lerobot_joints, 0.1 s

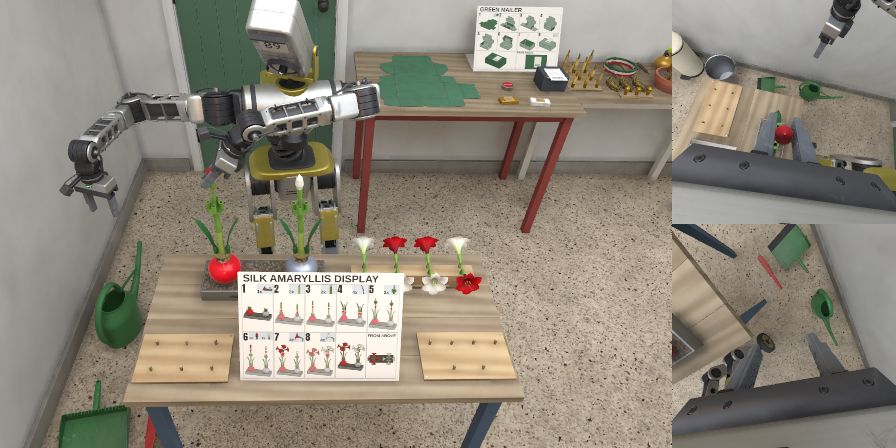R joints 112 122 -104 105 -100 97 10, 191 -585 211, 0 0 -100, -45 -89 0, 64. L joints 119 -11 -97 72 135 -52 157, 350 -262 409, -9 -61 -79, -99 15 0, 21. Torso joints 407. Base. Camera 1447 -150 1254, -71 15 -68, 18 98 3
{"right_j1.pos": 111.6, "right_j2.pos": 121.6, "right_j3.pos": -103.7, "right_j4.pos": 104.6, "right_j5.pos": -99.6, "right_j6.pos": 97.5, "right_j7.pos": 10.5, "right_grip.pos": 58, "left_j1.pos": 118.7, "left_j2.pos": -11.0, "left_j3.pos": -97.2, "left_j4.pos": 72.1, "left_j5.pos": 134.6, "left_j6.pos": -51.7, "left_j7.pos": 156.7, "left_grip.pos": 19, "t1.pos": 406.9, "forward.pos": 0.0, "left.pos": 0.0, "turn_left.pos": 0.0}

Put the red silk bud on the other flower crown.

{"right_j1.pos": 111.6, "right_j2.pos": 121.6, "right_j3.pos": -103.7, "right_j4.pos": 104.5, "right_j5.pos": -99.6, "right_j6.pos": 97.5, "right_j7.pos": 10.5, "right_grip.pos": 58, "left_j1.pos": 118.5, "left_j2.pos": -11.1, "left_j3.pos": -97.4, "left_j4.pos": 71.9, "left_j5.pos": 134.4, "left_j6.pos": -51.9, "left_j7.pos": 156.5, "left_grip.pos": 0, "t1.pos": 406.7, "forward.pos": 0.0, "left.pos": 0.0, "turn_left.pos": 0.0}
